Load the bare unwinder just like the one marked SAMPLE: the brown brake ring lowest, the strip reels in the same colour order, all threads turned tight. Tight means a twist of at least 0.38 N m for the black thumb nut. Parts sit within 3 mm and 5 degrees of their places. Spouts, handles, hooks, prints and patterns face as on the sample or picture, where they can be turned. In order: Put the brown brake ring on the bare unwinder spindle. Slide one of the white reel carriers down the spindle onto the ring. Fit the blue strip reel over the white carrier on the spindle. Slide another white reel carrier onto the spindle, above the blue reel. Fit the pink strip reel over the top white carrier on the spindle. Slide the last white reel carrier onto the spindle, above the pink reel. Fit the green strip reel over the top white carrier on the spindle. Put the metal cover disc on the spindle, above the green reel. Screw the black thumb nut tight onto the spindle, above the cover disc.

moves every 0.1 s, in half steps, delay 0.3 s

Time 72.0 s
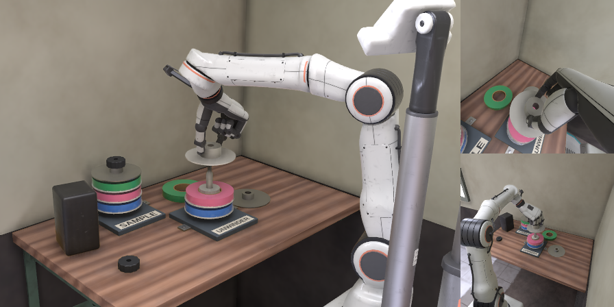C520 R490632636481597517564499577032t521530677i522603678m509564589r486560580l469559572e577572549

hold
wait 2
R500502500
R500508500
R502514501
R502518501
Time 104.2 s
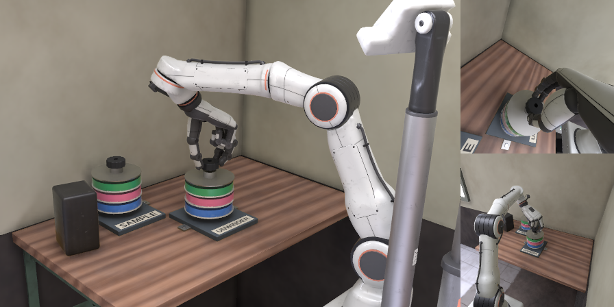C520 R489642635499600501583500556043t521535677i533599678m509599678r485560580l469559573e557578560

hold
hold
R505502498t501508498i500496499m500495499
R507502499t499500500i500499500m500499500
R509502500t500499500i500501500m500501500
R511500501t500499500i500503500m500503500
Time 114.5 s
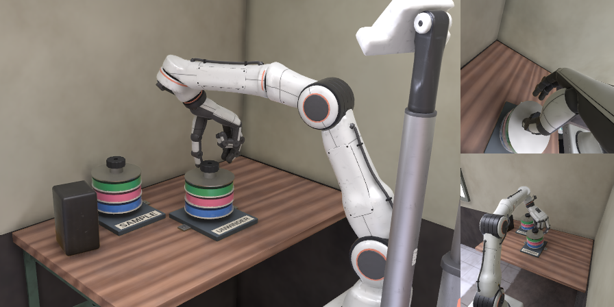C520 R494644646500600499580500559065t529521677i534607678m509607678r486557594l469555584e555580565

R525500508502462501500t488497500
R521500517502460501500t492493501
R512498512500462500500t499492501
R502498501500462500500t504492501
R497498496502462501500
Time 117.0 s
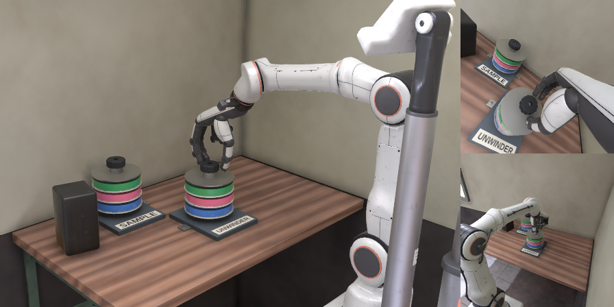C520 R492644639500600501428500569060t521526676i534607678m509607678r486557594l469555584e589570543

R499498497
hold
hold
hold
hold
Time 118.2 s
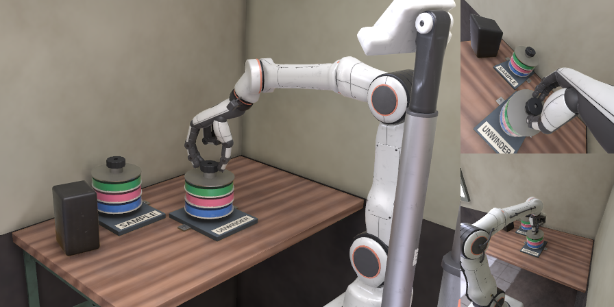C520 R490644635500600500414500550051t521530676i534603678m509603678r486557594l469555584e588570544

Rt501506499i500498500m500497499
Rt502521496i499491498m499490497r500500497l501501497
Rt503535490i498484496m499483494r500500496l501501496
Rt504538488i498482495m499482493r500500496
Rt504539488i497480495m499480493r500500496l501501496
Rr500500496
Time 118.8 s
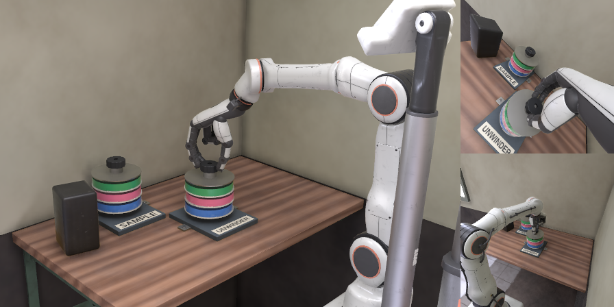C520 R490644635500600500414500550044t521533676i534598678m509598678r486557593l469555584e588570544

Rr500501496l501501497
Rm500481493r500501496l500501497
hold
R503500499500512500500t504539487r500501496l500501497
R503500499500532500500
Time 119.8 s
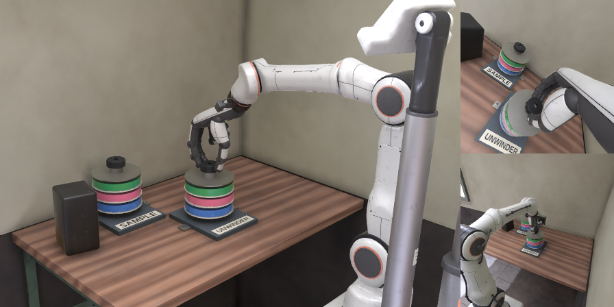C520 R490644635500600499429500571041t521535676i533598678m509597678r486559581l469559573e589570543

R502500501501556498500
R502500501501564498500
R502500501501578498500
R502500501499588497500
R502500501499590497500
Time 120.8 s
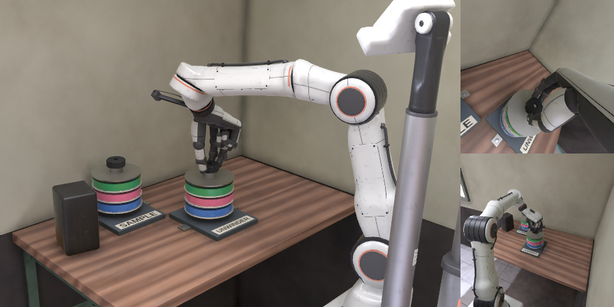C520 R490644635499600501548500588041t521535676i533598678m509597678r485560580l469559572e570573554

R503498499498500499500
R503498499498514499500
R503498499500548500500
R503498499500574500500
R503500499498574499500
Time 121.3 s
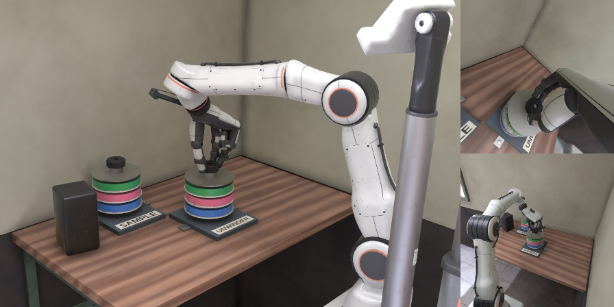C520 R489644635500600500557500582041t521535676i533598678m509597678r485560580l469559572e566574556

R503500499498566499500t502538488i498480494r500501499
R504498500498558499500
R503500499497546501500
hold
R503500499498506499500
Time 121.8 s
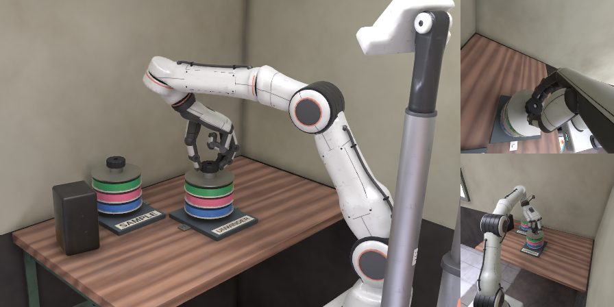C520 R490644635500600501595499532041t521535676i534598678m509597678r485561580l469559572e550583565

hold
hold
hold
Rt502522495i498489498m500489497
Rt500502500i500499500m500499500
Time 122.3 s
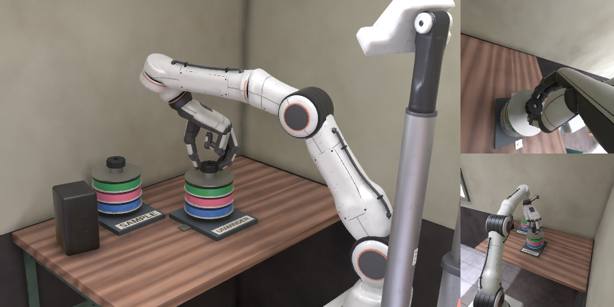C520 R490644635500600500599500517041t520535676i534597678m509597678r486561579l469559572e545587570

R504498497t500499500i500501500m500501500
Rt500499500i500502500m500502500
Rt500499500i500502500m500502500
Rt500498500i500502500m500502500
Rt500493500i500507500m500507500r500499502l500499502
R502498501t500494500r500499505l501497508
Rt500497500i499504500r500498505l500499506
Rt501500500r500497509l501499504
Rr500499505l501498504
Rr500501505l502498504
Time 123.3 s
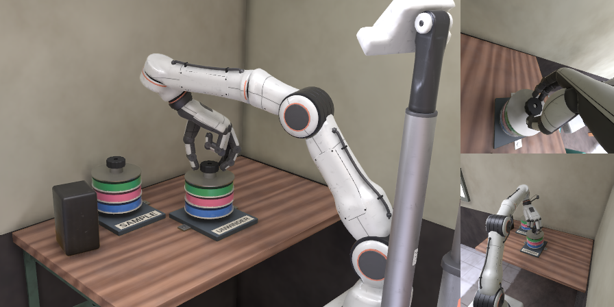C520 R490644635500600500599500517057t521527677i534605678m509605678r486560582l469558575e545587570

Rr500500503l501498504
Rr500499504l501500503
R503498499500488500500r500499502
R503498499500464500500r500499502
R503498499502448501500
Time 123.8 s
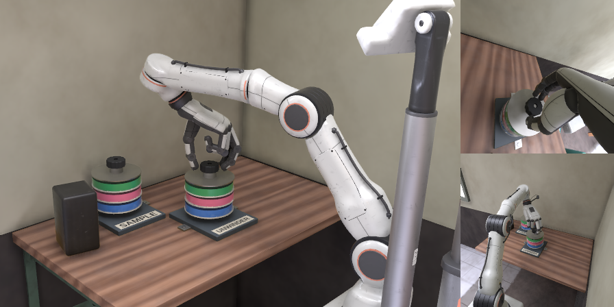C520 R490644635500600500599500517058t521526677i533606678m509606678r486559590l470555582e545587570

R503498499502444501500
R503496499502434501500
R503496499501422503500
R503496499501414503500
R503496499502410501500
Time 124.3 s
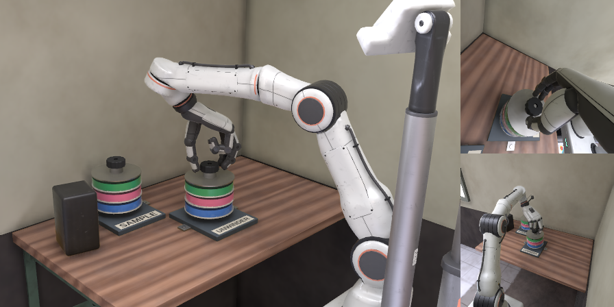C520 R490644635501600500587499549058t521527677i533606678m509606678r486557594l470555584e553581564

R503496499502406501500
R504494500501408503500
R504494500503406504500
R504496500503418504500
R504496500501432503500
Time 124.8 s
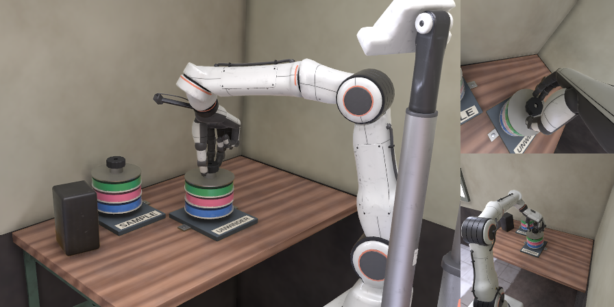C520 R489644635502600499524501597058t521527677i533606678m509606678r486557594l470555584e575572551

R503496499501442503500
R502498501500446504500
R504498502500448504500
R504498502501450503500
R504498502501450503500
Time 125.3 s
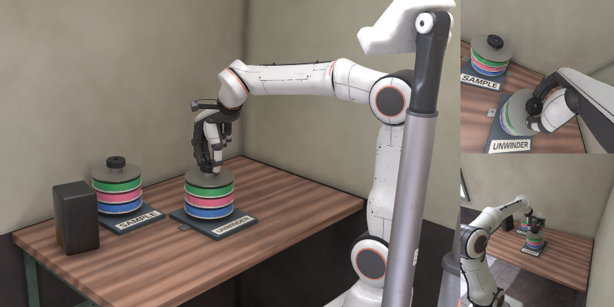C520 R489644635502600499452501588058t521527677i533606678m509606678r486557594l470555584e589570543

R504498502499450502500
R504498502499448502500
R502498501499446502500
R502498501499444502500
R501498503499444502500
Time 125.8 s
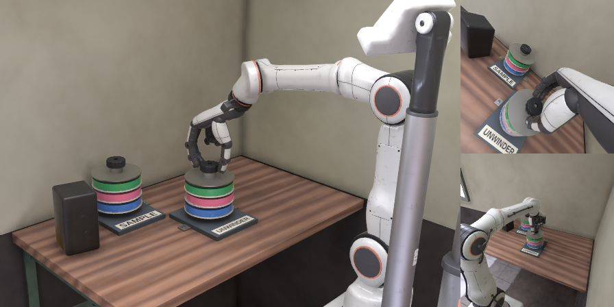C520 R490644635501600500419500559058t521527677i533606678m509606678r486557594l470555584e588570544

R501498503497460501500
hold
hold
R503498499500500500500
hold
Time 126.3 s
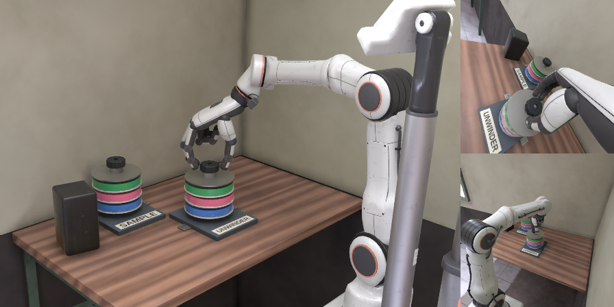C520 R490644635500600501401500512058t521527677i533606678m509606678r486557594l470555584e583571552

Rt500502500i500498500m500498500
Rt500505500i500494500m500494500
R501498498t500505500
Rt500505500i500494500m500494500
Rt500504500i500494500m500494500
Rt500504500i500494500m500494500
Rt500502499i500498499m500498499
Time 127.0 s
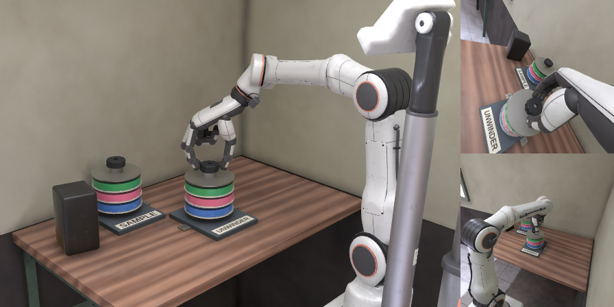C520 R490644635500600500400500509050t522530677i533601678m509602678r486557594l470555584e582571553

Rt501518496i499492498m500492497r500501497l500501498
Rt502532491i498485496m499485494r500500496l501500496
Rt503539487i498481494m499481492r500500496l501501496
Rt503538488r500500496l501501496
Rt504539488i498480495m500480493r500500496l501501496
Ri497480495r500500496
Rr500501496l500501497
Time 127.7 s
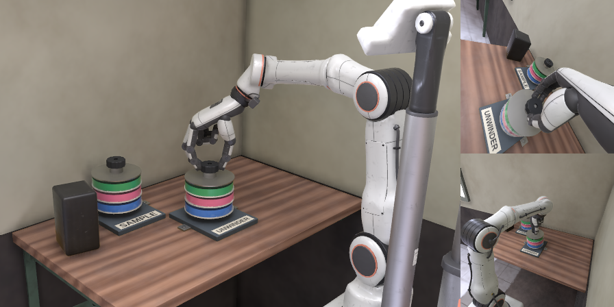C520 R490644635500600500400500509041t522535676i534597678m509598678r486557591l470555581e582571553

Ri497480494r500501496l500501497
R503498499500518500500
R503498499500540500500r499501496l500501497
R503500499500552500500
R503500499500556500500
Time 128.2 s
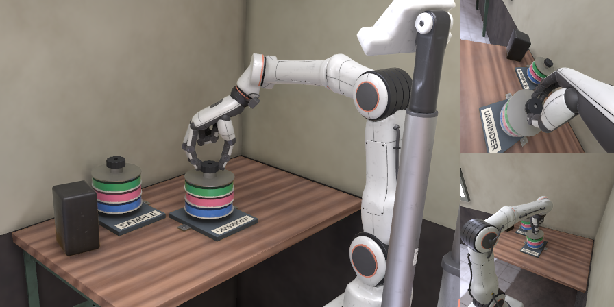C520 R490644635500600500400500509041t522535676i534596678m509597678r486557585l470557576e582571553

R503500499503556499500t505539487r500502499l500501499
R503498499503554499500
R503498499502552501500
R503498499502550501500t507539487r499502499
R504498502501536498500
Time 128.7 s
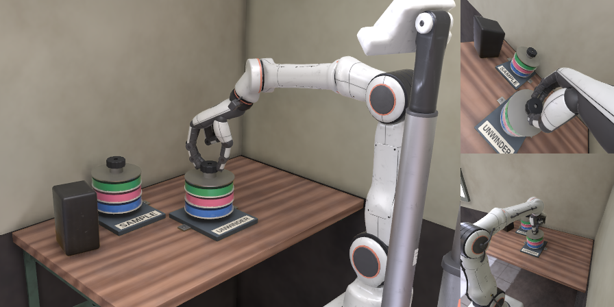C520 R489644635500600499415500552040t520535676i535596678m509598678r486559580l469559573e588570544

R504498502501516498500t510538487m498479492
hold
hold
R504498502500526500500
R504498502500550500500t511539487i496480494
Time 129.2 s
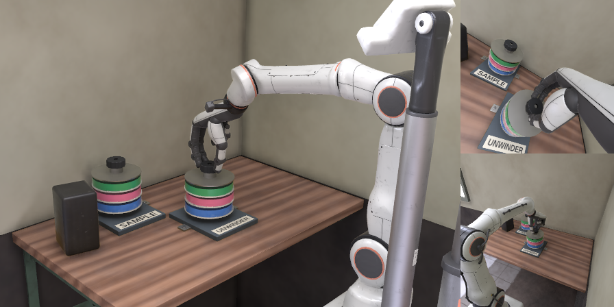C520 R489644635500600500438500578040t517535676i535595678m510598678r485561579l469559572e590570542

R504498502500556500500
R504498502500550500500
R504498502501532498500
Rt515538487
hold
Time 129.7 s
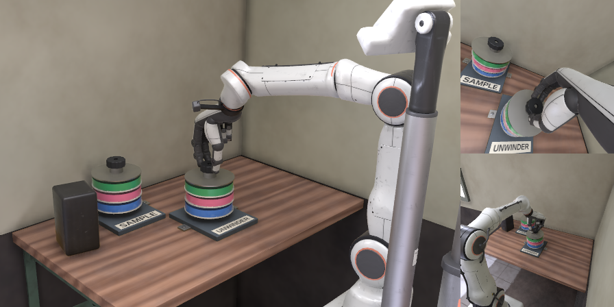C520 R489644635499600500461500592040t517536676i535596678m509598678r485561579l469559572e589570543

R506498501498504499500
Rt517539487
hold
Rt512526493i497487496m499486495
R506496501t503506499i499497499m500497499
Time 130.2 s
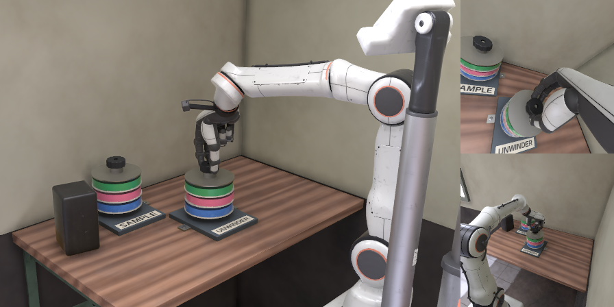C520 R489644635500600501472499596039t516536676i535595678m509598678r485561579l469559572e588570544

R506494501t500499500i500501500m500501500
R506492501t500499500i500501500m500501500
Rt500499500i499501500m500502500
Rt500498500i499501500m500502500
R502492501t501494500i499506500m500506500r500499502l500499502
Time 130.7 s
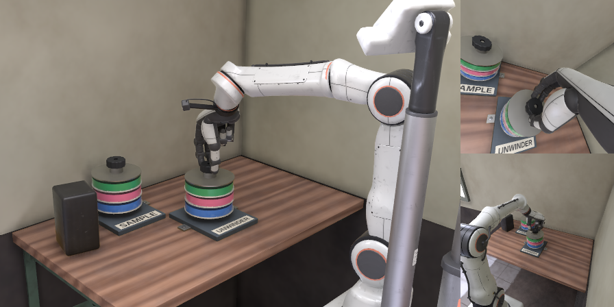C520 R489644635500600500473500596043t516534676i536597678m509599678r485561579l469559572e587570544

R503478499t503488500i499513500m500511500r500500505l501496504
R502460496t504489500i499514499m500511499r500498505l500498506
R503438490i499508500m500507500r500497509l502497506
R506428483t502498501i499502500m500502500r500499506l501499508
R508426475r500501505
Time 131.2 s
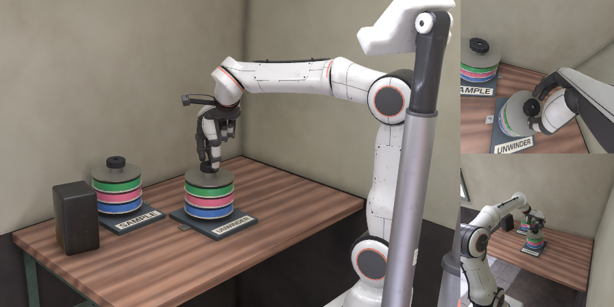C520 R490640635500600500474500597062t518525676i535608678m509608678r485560583l469557575e588570544

R510436471t501500500r500500503
R508448475
R506466483r500499502l501500501
R504484493r500499502
hold
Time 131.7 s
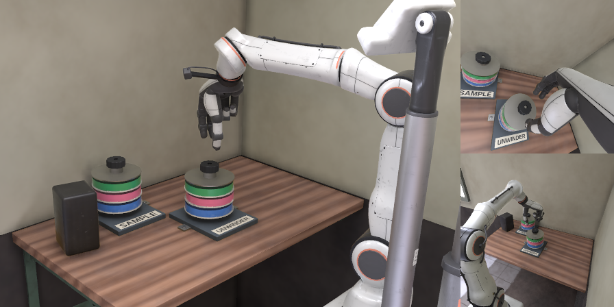C520 R491623630500600500474500597070t520521677i534613678m509612678r486559591l469555584e591570542

hold
hold
R503500499
hold
hold
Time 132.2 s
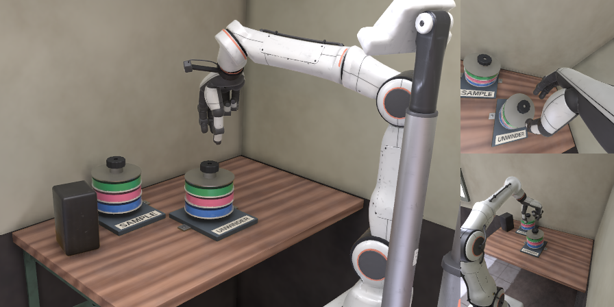C520 R491619628500600500474500597071t521520676i534613678m509612678r486557594l470555585e591570542

hold
hold
hold
hold
hold
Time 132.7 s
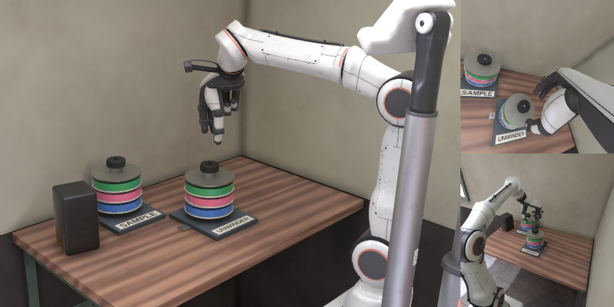C520 R492619628500600500474500597071t521520676i534613678m509612678r486557594l470555585e591570542

hold
hold
hold
hold
hold
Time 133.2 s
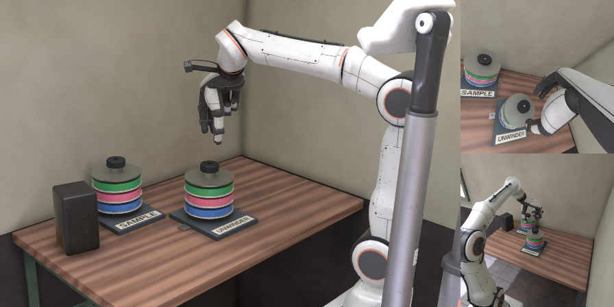C520 R492619628500600500474500597071t521520676i534613678m509612678r486557594l470555585e591570542

done
